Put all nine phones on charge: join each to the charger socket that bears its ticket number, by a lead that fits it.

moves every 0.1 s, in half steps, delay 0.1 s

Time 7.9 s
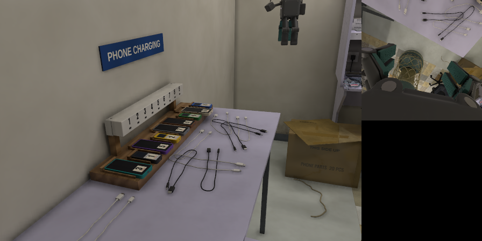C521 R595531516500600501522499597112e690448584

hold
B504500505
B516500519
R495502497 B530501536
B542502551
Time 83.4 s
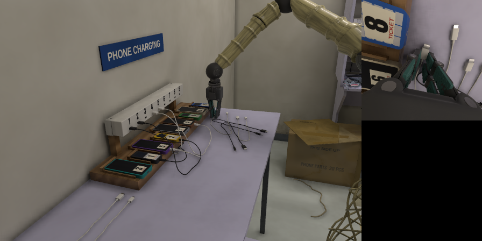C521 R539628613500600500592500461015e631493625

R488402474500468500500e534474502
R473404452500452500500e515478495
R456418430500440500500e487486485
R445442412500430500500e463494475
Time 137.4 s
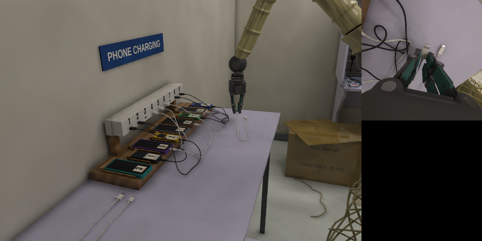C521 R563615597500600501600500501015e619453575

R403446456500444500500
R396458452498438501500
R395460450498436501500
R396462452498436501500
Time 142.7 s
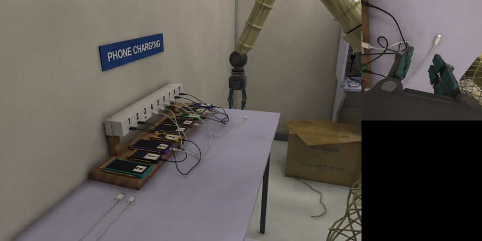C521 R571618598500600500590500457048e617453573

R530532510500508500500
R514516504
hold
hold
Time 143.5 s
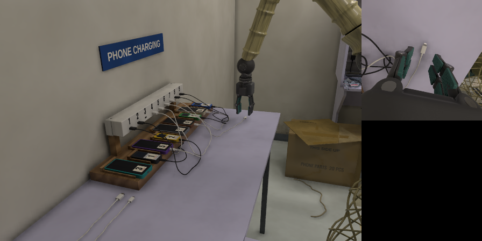C521 R577624601500600500587500451048e615456576

R499532498
R499532498
R501524498
R501514496
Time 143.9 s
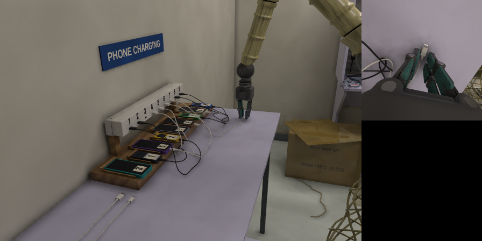C521 R576631600500600500587500451020e611461578

R501508498
hold
R500500500500500500480
hold
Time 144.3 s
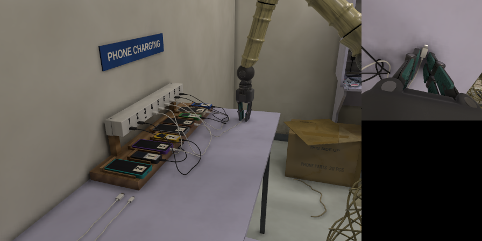C521 R576632600500600500587500451019e610462578

hold
hold
hold
hold
R499476498
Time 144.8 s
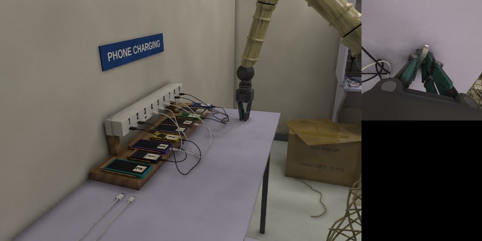C521 R576632600500600500587500451011e610462578

R496448493500496500500
R481428470500480500500
R459424447502464499500e529454452
R437444423502448499500e509470453
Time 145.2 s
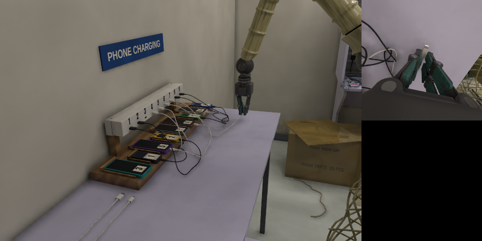C521 R572619594500600500593500464011e616453571

R425472408500436500500e489490462
R418488401498428501500
R418494399498424501500
R420494401498420501500
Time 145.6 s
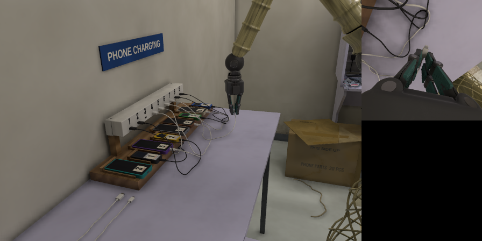C521 R555615574501600501599499515011e612452562

R423494402498420501500
R421496403498420501500e471524502
R418496401498422501500e466530504
R413500403498428501500e459538502
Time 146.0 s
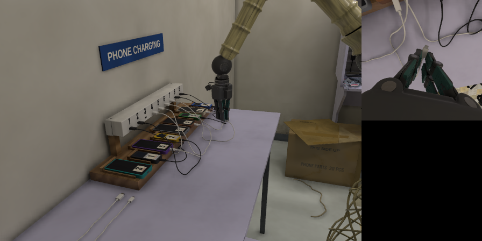C521 R537614553501600501573498568012e605457560

R409506410499436502500e449546498
R411522439498450501500e445556504
R416536471496464501500
R438538495497480503500
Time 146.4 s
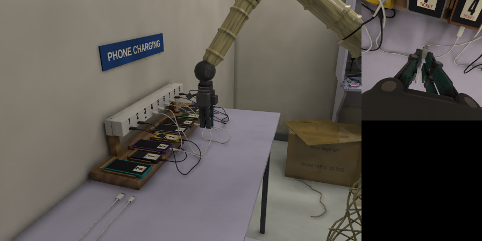C521 R518617539501600501541499591012e593469561

R463528509499494502500
R485512506
hold
hold
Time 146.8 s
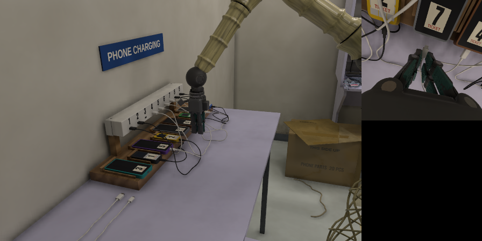C521 R513621540500600500539500592012e590473562

R501500502
hold
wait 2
R501498502
hold
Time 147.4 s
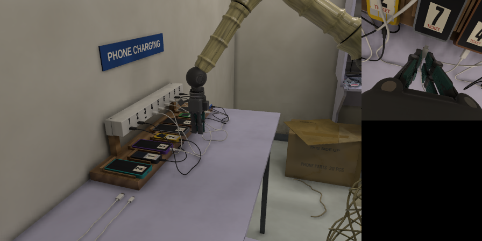C521 R513621541500600500539500592012e590473562

hold
hold
R492504502
R485510505
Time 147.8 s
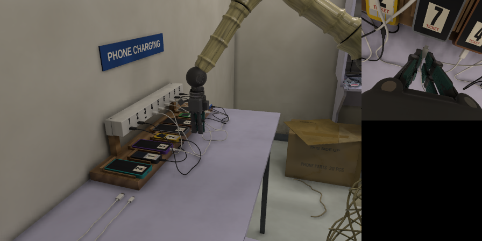C521 R513621541500600500539500592012e589474562

R485510506
R489504505
R490500503
R490498503
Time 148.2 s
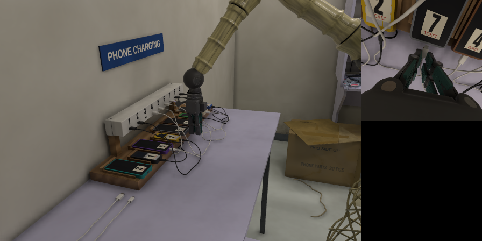C521 R510623542500600500539500592012e588476562

R488500503
R487500504
R487500506
R485500506
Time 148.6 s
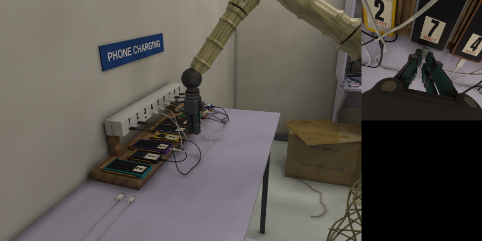C521 R508623543501600500539500592011e587477563

hold
hold
R494500502
R498500501501500504512
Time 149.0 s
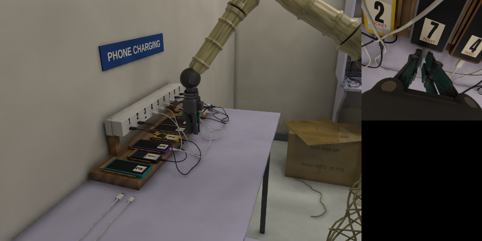C521 R508623543502600500539500592011e587478563

R500500500
hold
hold
R501494498
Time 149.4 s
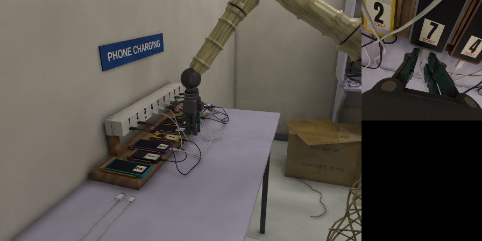C521 R508623543500600500539500592024e587477563

R501472498
R505446494500502500524
R510418476500504500500e536452495
R517406453500508500500e542442479
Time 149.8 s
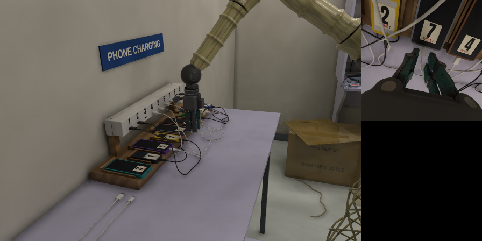C521 R508615542500600500540500592030e592471562

R523422422500518500500e534442446
R527446394502528499500e519450417
R520470379501536498500e506464400
R511482376499542498500e498476390
